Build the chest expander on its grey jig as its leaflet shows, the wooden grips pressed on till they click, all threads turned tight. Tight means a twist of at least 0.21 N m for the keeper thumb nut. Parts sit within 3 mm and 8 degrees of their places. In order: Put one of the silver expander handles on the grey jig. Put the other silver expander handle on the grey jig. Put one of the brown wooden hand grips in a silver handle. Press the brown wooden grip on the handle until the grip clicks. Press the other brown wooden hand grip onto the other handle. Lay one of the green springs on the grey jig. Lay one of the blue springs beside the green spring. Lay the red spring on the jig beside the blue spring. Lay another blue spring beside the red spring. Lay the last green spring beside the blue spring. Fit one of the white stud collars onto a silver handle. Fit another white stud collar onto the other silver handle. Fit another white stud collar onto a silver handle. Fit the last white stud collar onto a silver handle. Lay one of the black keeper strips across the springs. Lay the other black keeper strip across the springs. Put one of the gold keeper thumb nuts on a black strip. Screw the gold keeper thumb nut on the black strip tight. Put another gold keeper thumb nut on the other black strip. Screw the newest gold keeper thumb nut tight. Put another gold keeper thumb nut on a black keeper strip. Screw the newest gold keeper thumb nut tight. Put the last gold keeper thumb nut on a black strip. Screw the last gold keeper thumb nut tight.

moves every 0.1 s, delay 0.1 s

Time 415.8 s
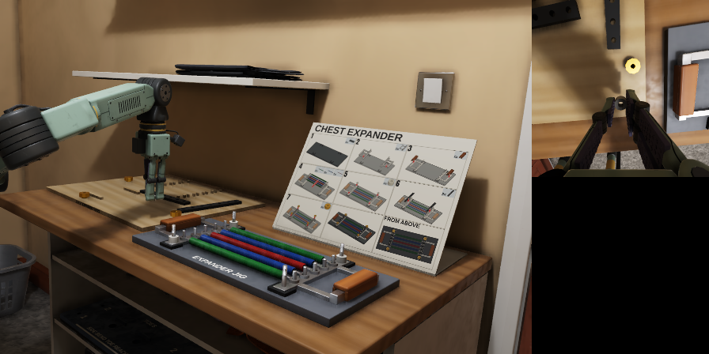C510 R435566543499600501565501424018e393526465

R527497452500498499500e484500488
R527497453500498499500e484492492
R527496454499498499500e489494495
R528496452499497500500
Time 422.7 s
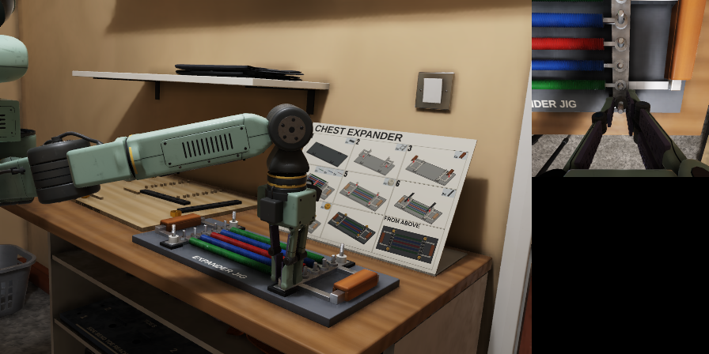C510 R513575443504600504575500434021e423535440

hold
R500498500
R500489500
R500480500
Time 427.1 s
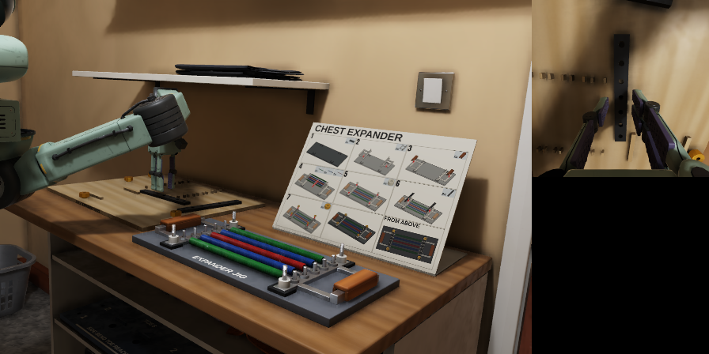C510 R430573599500600500437500422038e446519511

R499515498
R500509499
R500505500
hold
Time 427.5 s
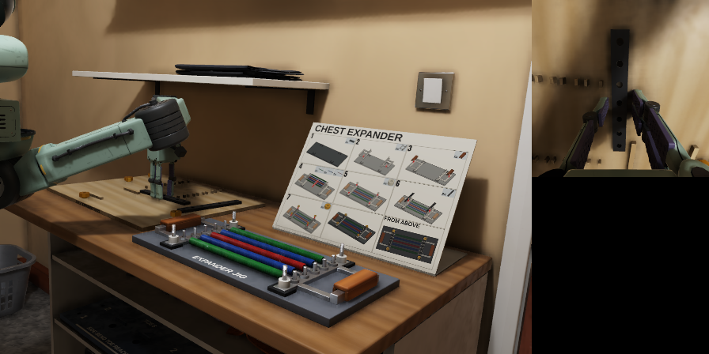C510 R430578598500600500437500422038e447521509

hold
R500499500500500500475
hold
hold
hold
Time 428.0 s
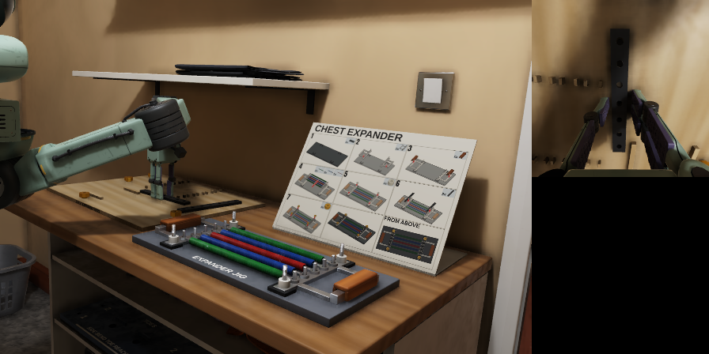C510 R430578598500600500437500422033e447521509

hold
hold
R500499500
R501492497500498500500
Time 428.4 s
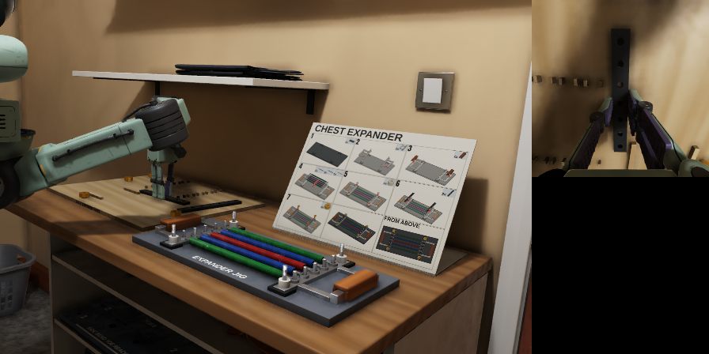C510 R430578598500600500437500422024e447521510

R503485492500496500500
R508485482500492500500
R512489472500489500500e501505473
R517494462500487500500
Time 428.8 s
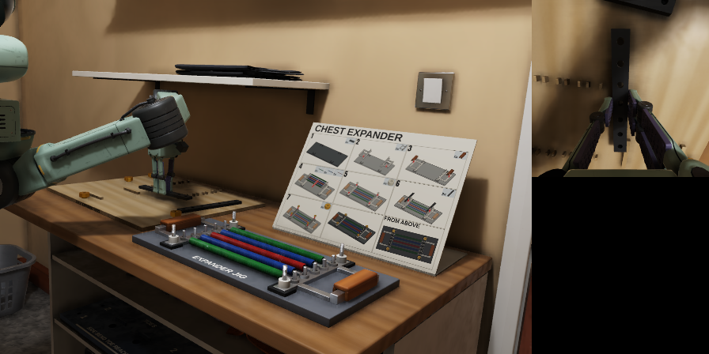C510 R432574594500600501442501418023e447520505

R522498454499486500500
R524500453499486501500
R526501453499486500500
R528500452499486500500
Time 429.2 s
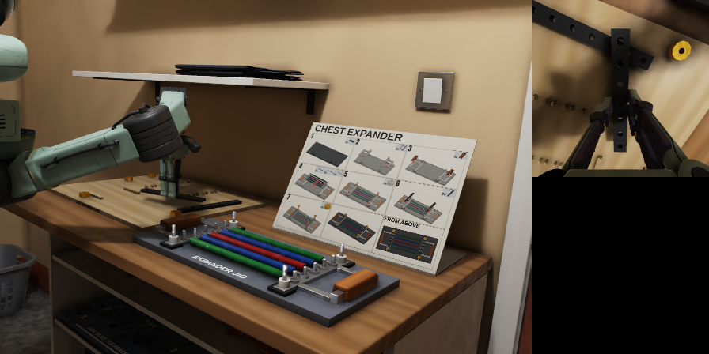C510 R441572577500600501460501408023e447525487

R528498452499487500500
R528495452500487500500e482501461
R528492453500486500500e480497464
R529488454499486500500e482499470
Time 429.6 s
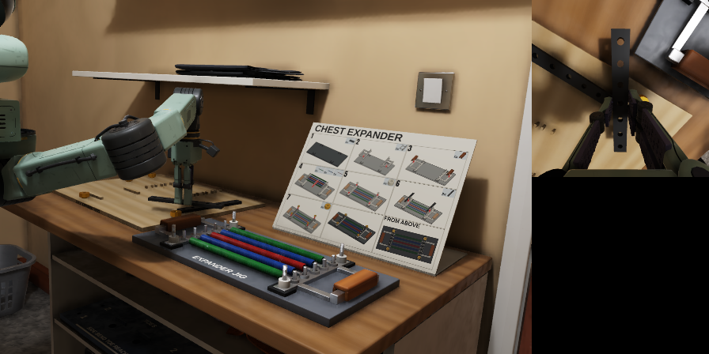C510 R454571556500600501480501402023e442529468

R530487454499487500500e480491474
R530487454499487499500e480491476
R529487454500486499500e484498480
R530489455500486500500e483493483
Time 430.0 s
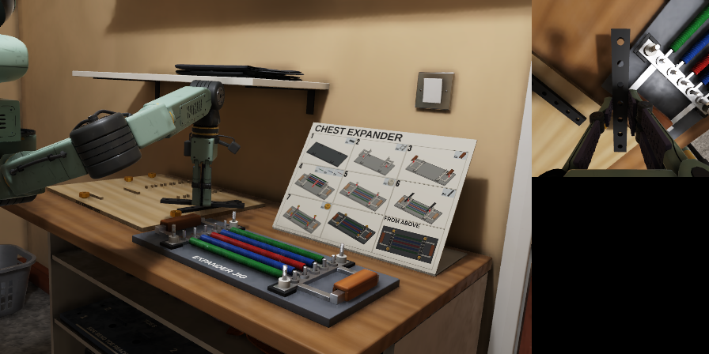C510 R468566536500600500500500400023e434527455

R530491456499486500500e485492487
R530493455499486499500
R530496455500487499500
R531497454500487500500e492495494
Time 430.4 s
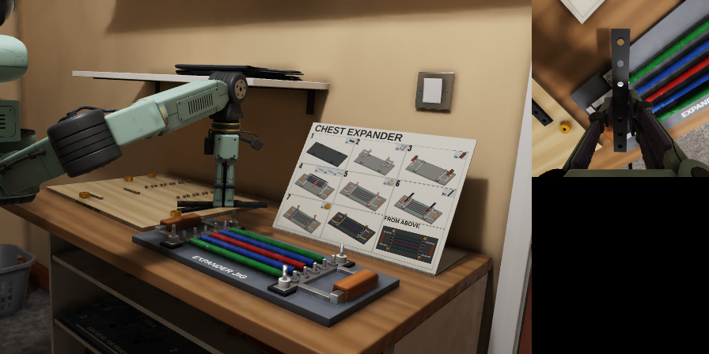C510 R482562517499600500521500402023e428526449

R532498455499486500500e493492497
R532498455499486499500
R532500456500486499500
R532501457500486499500
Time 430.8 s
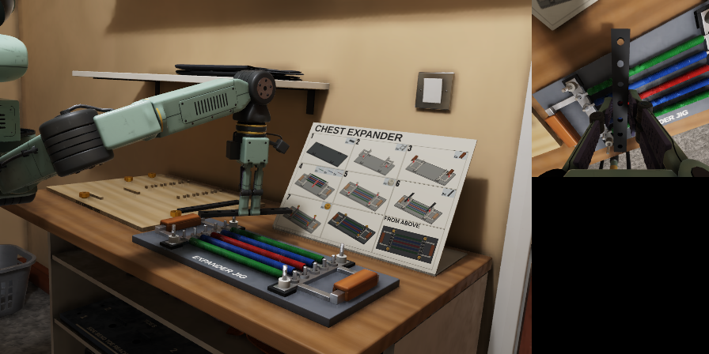C510 R496560497499600500540501408023e426525447

R532501457499486499500
R533501456499486499500
R531502459499486499500
R528502463499486499500
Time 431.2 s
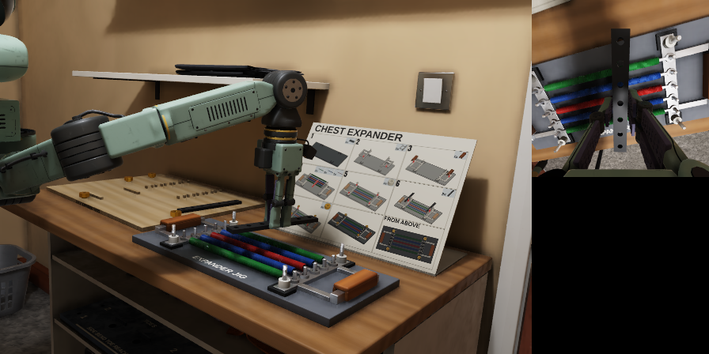C510 R511561478499600501559501419023e430527450

R525501469499487499500
R518501479499490499500
R511501488499492499500
R505500496
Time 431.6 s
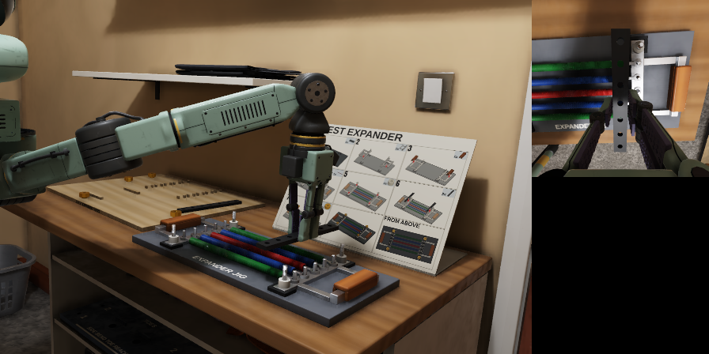C510 R522561465499600501572501431023e436528458

R502500500
hold
hold
hold
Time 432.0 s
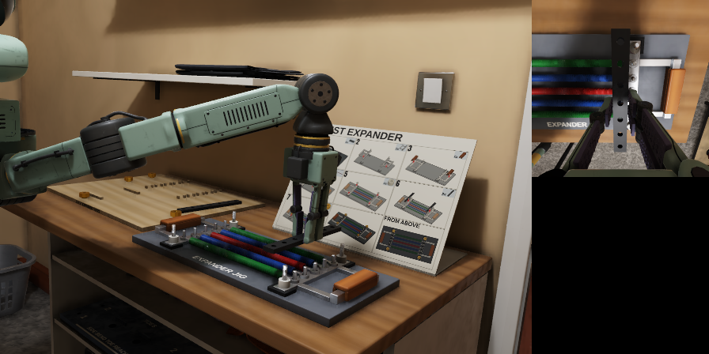C510 R523561464500600500575500434023e437528460

hold
hold
R499500501
hold
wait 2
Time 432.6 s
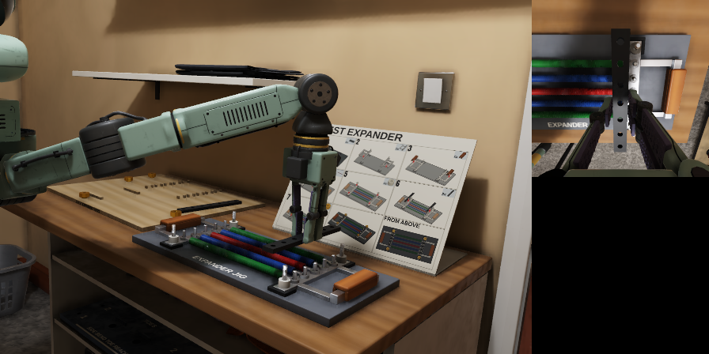C510 R523561464500600500575500434023e437528459

hold
B500499500
hold
hold
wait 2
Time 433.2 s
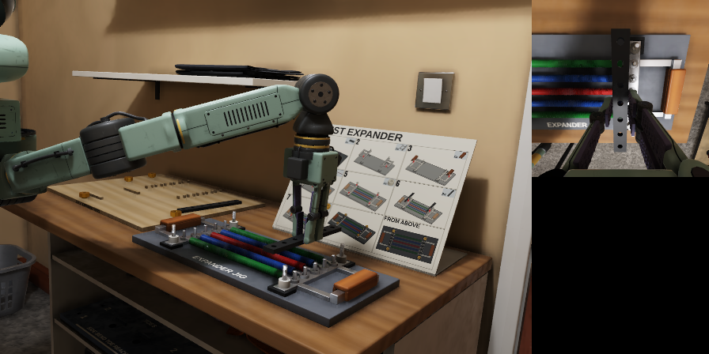C510 R523562464500600500575500434023e437528459

R508503493
R514506486
R512507488
R507507493
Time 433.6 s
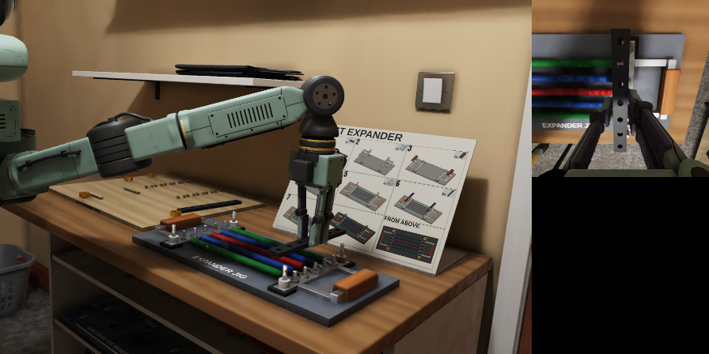C510 R526563461500600501575501434023e440528464

R504508496
R504509499
R501506502
R497502503
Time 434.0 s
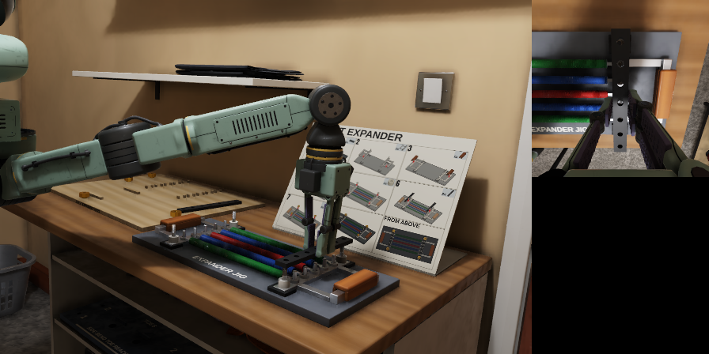C510 R528566459500600500575500434023e442530467

R497502501
R497501498
R499500497
R502501498
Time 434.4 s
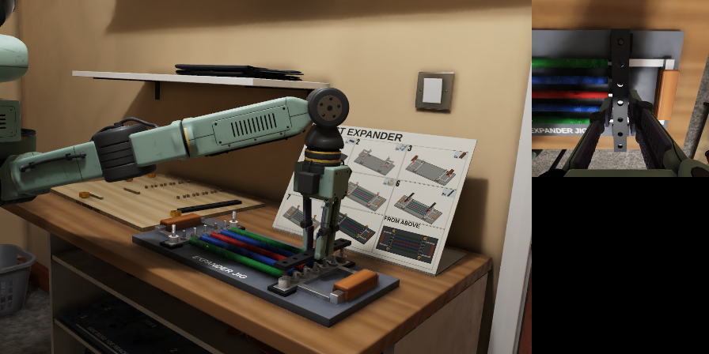C510 R528567459500600500575500434023e441531464

R502506499
R500510501
R500509499
R500505498
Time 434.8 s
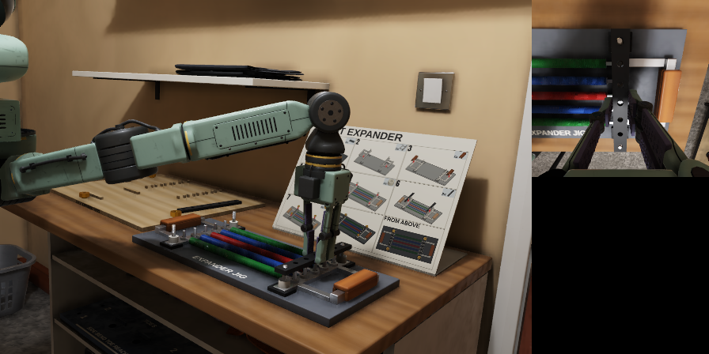C510 R528569459500600500575500434023e441532464

R499502500
R498502502
R500502501
R503502499
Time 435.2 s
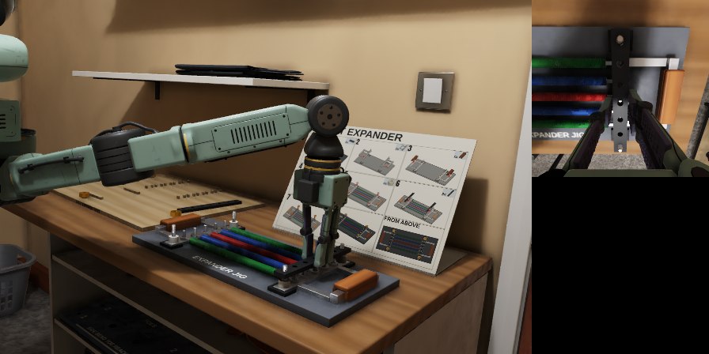C510 R528570459500600500575500434023e440532462

R502503501
R499503504
R498503502
R500504499
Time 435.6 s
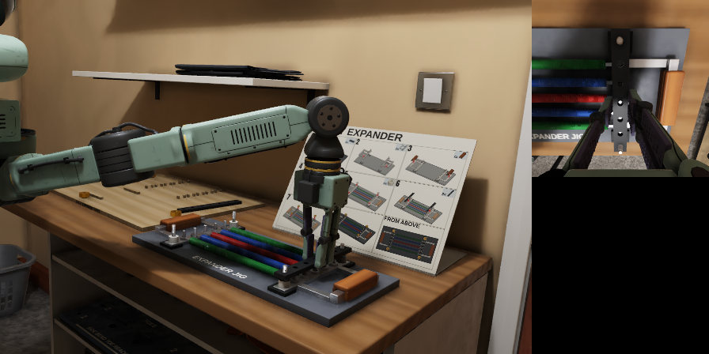C510 R528571459501600500575500434023e440533462

hold
hold
hold
hold
hold
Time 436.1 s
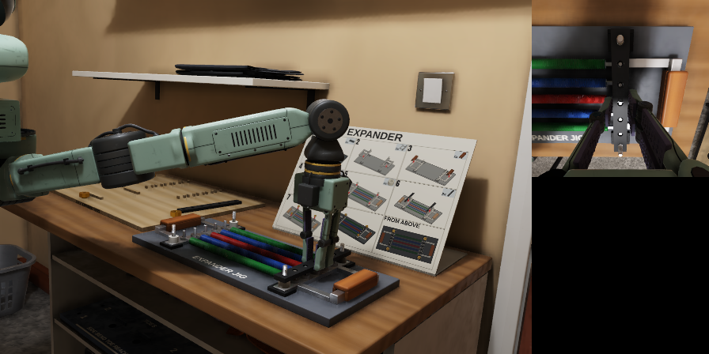C510 R528572459500600500575500434023e440533462

R500499499
hold
R500500499
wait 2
R500501500500500500510
R500502500
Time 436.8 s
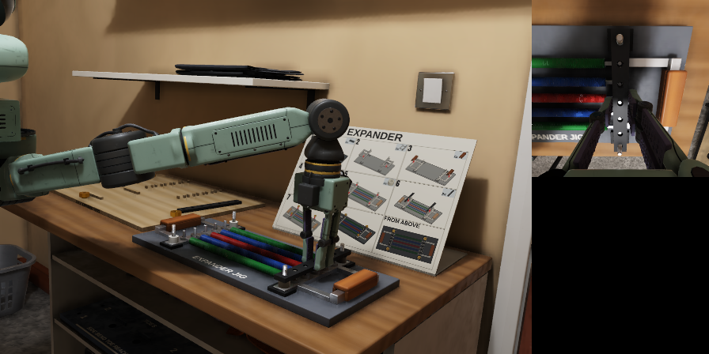C510 R528572459500600500575500434023e440533462

hold
R500498500
R499491502
R498485506
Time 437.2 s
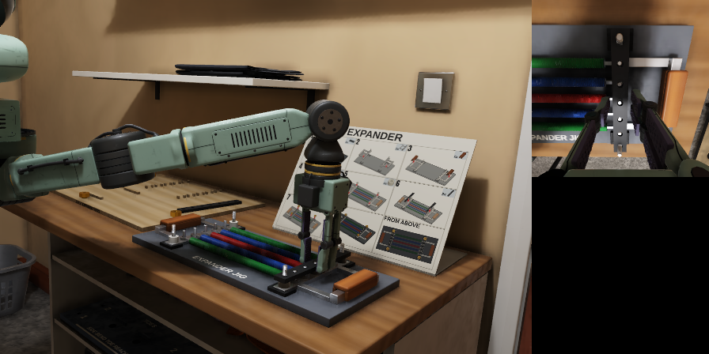C510 R528572459500600500575500434034e440533462

R495485515500501500500
R491489525500501500505
R487494537500501500500
R483498546500501500500
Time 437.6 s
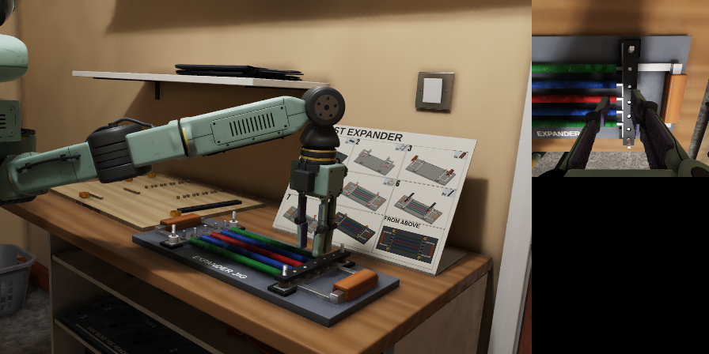C510 R526566465500600500574500433034e439530461

R481501550
R480503551501501501500
R481506551501502501500
R480507553
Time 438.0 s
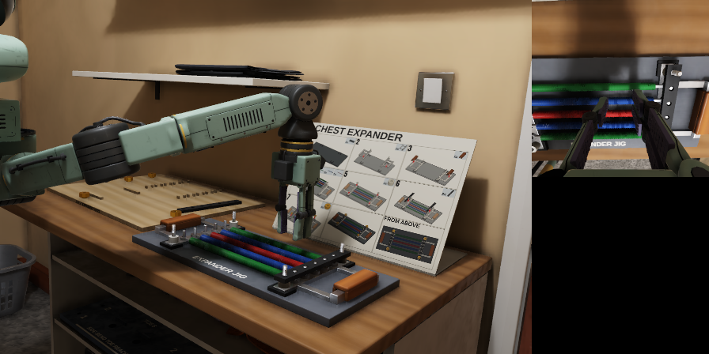C510 R517566485500600499574499432039e435530455

R479507552501501500500
R479507551501501500500
R478508552
R478507551501501501500
